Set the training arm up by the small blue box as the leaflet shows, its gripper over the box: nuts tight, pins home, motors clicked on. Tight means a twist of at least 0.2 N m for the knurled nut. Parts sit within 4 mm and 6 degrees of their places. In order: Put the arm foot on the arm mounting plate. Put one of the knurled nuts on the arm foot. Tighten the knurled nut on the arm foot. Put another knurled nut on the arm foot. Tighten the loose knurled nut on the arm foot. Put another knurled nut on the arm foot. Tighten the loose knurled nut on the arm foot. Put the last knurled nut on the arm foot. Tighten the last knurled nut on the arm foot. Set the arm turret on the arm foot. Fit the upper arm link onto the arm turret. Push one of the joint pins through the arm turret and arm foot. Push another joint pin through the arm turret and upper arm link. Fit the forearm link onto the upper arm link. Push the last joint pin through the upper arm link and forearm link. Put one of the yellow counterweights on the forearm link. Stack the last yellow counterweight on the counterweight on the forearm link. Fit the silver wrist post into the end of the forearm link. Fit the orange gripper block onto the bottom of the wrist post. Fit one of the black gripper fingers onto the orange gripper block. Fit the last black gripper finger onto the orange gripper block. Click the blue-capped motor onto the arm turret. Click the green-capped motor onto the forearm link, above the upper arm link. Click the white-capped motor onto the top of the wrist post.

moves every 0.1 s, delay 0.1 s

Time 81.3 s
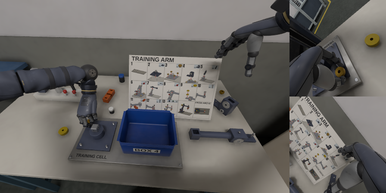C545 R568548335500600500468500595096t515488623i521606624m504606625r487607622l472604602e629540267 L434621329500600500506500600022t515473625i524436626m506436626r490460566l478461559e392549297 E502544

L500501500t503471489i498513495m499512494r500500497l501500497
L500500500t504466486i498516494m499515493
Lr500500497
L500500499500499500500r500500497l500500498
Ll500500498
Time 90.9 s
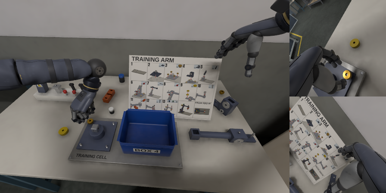C545 R568548335500600500468500595096t515488623i521606624m504606625r487607622l472604602e629540267 L434609329501600500562500579038t515480624i524427625m506427625r490460566l478461560e396540298 E502544

L500477500e502481497
L500477500e502479496
L500481500e502485497
L500488500
hold
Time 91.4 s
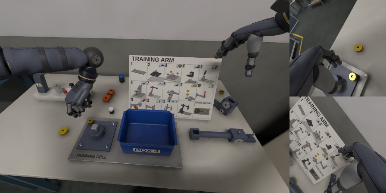C545 R568548335500600500468500595096t515488623i521606624m504606625r487607622l472604602e629540267 L434598329500600500561500579038t515480624i524427625m506427625r490460566l478461560e396533297 E502544

L500499500
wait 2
B500500502
B500500514
B500500533
R497500501 L498501499 B500500549
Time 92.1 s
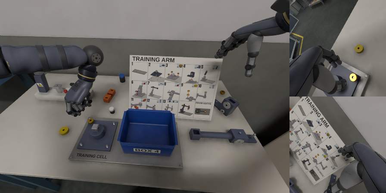C545 R568548335500600500468500595096t515488623i521606624m504606625r487607622l472604602e628540267 L434598329500600500562500579038t515480624i524427625m506427625r490460566l478461560e396533297 E502544

L496501499 B500500557
B500500557
B500500550
B500500536
L502499500 B500500517
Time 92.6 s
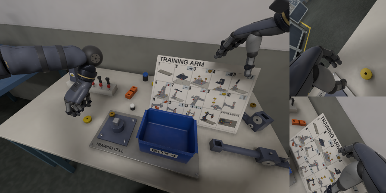C545 R567548335500600500468500595096t515488623i521606624m504606625r487607622l472604602e628540269 L433598329501600500561500579038t515480624i524427625m506427625r490460566l478461560e395533295 E502544

R502499499
L502500500
hold
L500500500
R499500500
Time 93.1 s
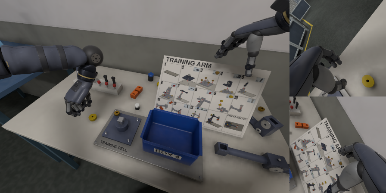C545 R567548335500600500468500595096t515488623i521606624m504606625r487607622l472604602e629540267 L434598329500600500562500579038t515480624i524427625m506427625r490460566l478461560e396533297 E502544

hold
hold
hold
Ri501500500r500495501
Rm501500500r500472499l501485506
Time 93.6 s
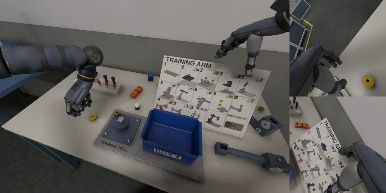C545 R568548335500600500468500595096t515488623i521606624m504606625r487606622l472604602e629540267 L434598329500600500561500579038t515480624i524427625m506427625r490460566l478461560e396533297 E502544

Ri502500500m502500500r501440477l505454502
Rr502441452l507436478
Rr504465447l506452454
Rl504480458
Rr500500488l501499479
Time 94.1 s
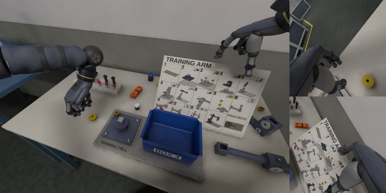C545 R568548335500600500468500595096t515488623i523606624m506606625r490540569l478538567e629540267 L434598329500600500562500579038t515480624i524427625m506427625r490460566l478461560e396533297 E502544

Rl500502494
R504498501t500506501i501490501m500493500r500500499l501501496 L500499500500497500500
R515495503500501500500t500512501i501485501m500488500 L499497500500491500500
R529493506t500512501i500486501m500488500 L497494499500484500500
R543493509500501500500t500513500i500489500m500488500 L496492499500476500500
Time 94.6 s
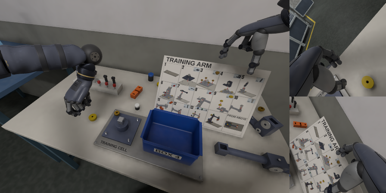C545 R576546337500600500469500595078t515500624i524591626m506594625r490540566l479539560e630540265 L433596329500600500546500589038t515480624i524427625m506427625r490460566l478461560e395533296 E502544

R553495511500502500500t500512500i500488500m500488500 L495490499500470500500e491497492
R558499513500502500500t500513500i500489500m500488500 L495490499500468500500
R560504514500502500500t500506500i500496500m500489500 L494490499500467500500
R561510514t500504500i500497500m500495500 L493491499500467500500
R559516513500502499500t500503500m500496500 L492492498500467500500e483500484
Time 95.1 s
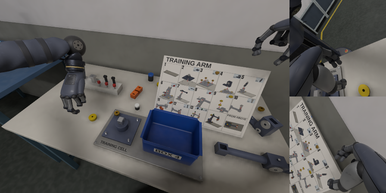C545 R605547344499600500472500596053t515512624i524580626m506579625r490540566l479539559e633544260 L430592328500600500492500600038t515480624i524427625m506427625r490460566l478461560e389533291 E502544

R557522512t500504500 L492492498500467499500e483498482
R555528512501502499500t500504500i500497500m500497500e503506493 L492492498500467499500
R551534511501502500500t500501500i500499500m501500500e503505494 L492492498500467500500
R547540510 L492493498500467500500
R542545510500501499500 L492494498500467500500
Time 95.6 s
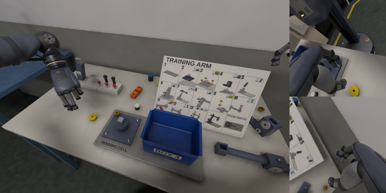C545 R635564351499600500474500597047t515516624i524577626m506578625r490540566l479539559e634548257 L426588327500600500435500576038t515480624i524427625m506427625r490460566l478461560e379533279 E502544

R537549509500502499500 L492493499500467500500
R532553508 L491494499500467500500
R528556506501501500500t500501500 L491494498500467500500e482506468
R522558505501501500500 L492494498500467500500e484507469
R518557504 L492494498500467500500e485511469
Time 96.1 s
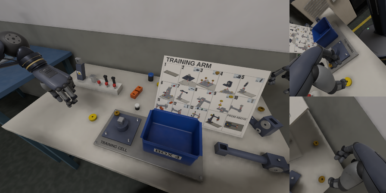C545 R652593355499600500476500597047t515516624i524577626m507578625r490540566l479539559e634556259 L421584326500600500402500522038t515480624i524427625m506427625r490460566l478461560e369537263 E502544

R513552503 L491495498500467500500e486512468
R509544502500501499500 L491496498501467500500
R506532501 L491496498501467500500
R503520501 L491496498500467499500
R501508501 L492496498500467499500
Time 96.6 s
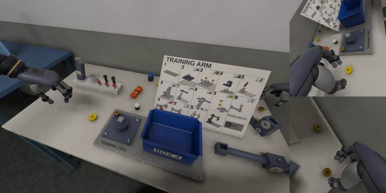C545 R657615356500600500477500597047t515516624i524577626m507578625r490540566l479539559e632562262 L417582325500600500408500460038t515480624i524427625m506427625r490460566l478461560e363546247 E502544

L492496498500467500500
R500499500 L492496498500467500500
L492497499500467500500
L493498499500467500500
L493498499500466500500
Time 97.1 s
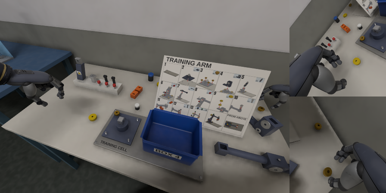C545 R657615356500600500477500597047t515516624i524577626m507578625r490540566l479539559e632562262 L412580325500600501449500414038t515480624i524427625m506427625r490460566l478461560e361554238 E502544

L493498498499466500500
L493499498499467500500
L494500499500467500500
L495501499500468500500
L496501500500470500500
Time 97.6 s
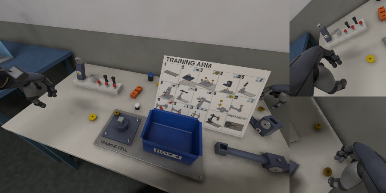C545 R657615356500600500477500597047t515516624i524577626m507578625r490540566l479539559e632562262 L409580324500600500510500400038t515480624i524427625m506427625r490460566l478461560e361553239 E502544

L496501500500474500500
L498501499500481500500
L499501500500488500500
L499501500
hold
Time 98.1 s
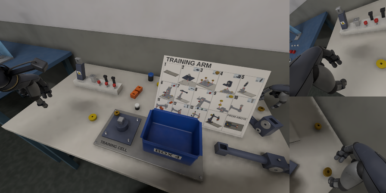C545 R657615356500600500477500597047t515516624i524577626m507578625r490540566l479539559e632562262 L407580324500600500540500408038t515480624i524427625m506427625r490460566l478461560e362549243 E502544

hold
R500508499 L500500500500500500500
R501516498
R501521499
R501520500
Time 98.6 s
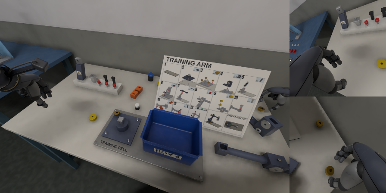C545 R657622356500600500477500597047t515516624i524577626m507578625r490540566l479539559e632565262 L407580324500600500540500408038t515480624i524427625m506427625r490460566l478461560e362549243 E502544

R500517500
R500512499
R500506499
hold
hold
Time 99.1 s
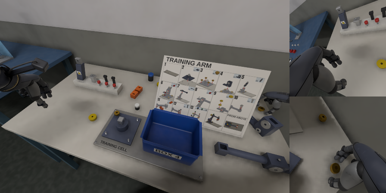C545 R657626356500600500477500597046t515516624i524577626m507578625r490540566l479539559e631567263 L407580324500600500540500408038t515480624i524427625m506427625r490460566l478461560e362549243 E502544

Rt500504500i500495500m500496500
Rt500505500m500495500
Ri500494500m500495500
Rt500504500i500494500m500495500
Rt500504500i500494500m500495500
Rt500504500i500494500m500495500
